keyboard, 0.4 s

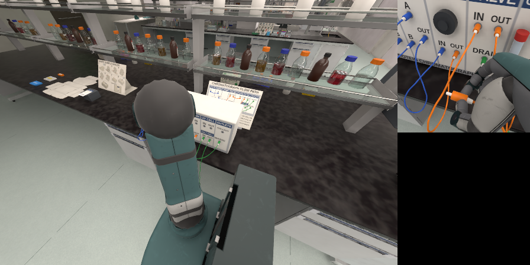R -197 592 533, -59 79 16, 46 17 87, 0, tips 17 35 106, 19 56 108, 7 45 62. Base. Head -66 46. Camera 1559, 0 72 70, 100 0 0

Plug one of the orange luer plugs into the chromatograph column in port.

> d28 r39 s2 k7 e20 j12 x1
